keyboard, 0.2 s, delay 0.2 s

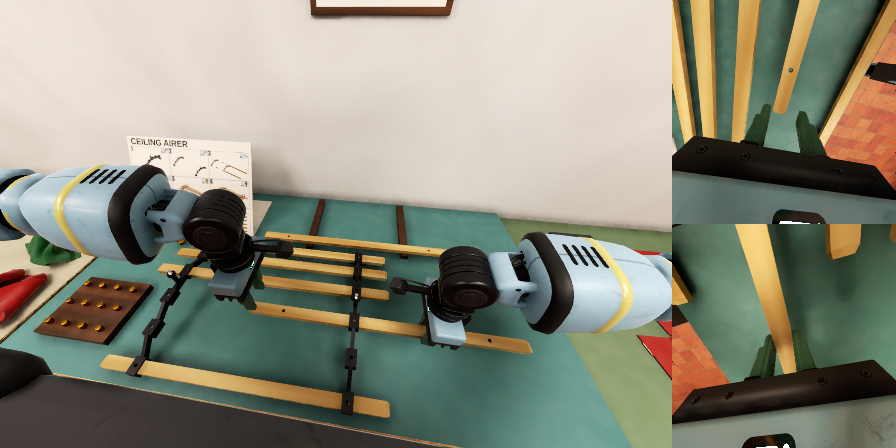R 191 496 184, -1 100 -1, 15 1 99, 23. L -170 430 234, 1 100 -1, -11 -1 -99, 36. Base. Head 8 44. Camera 562, 0 69 72, 100 0 0

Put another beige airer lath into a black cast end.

R> a16 w2 x23 L> a10 f8 w2
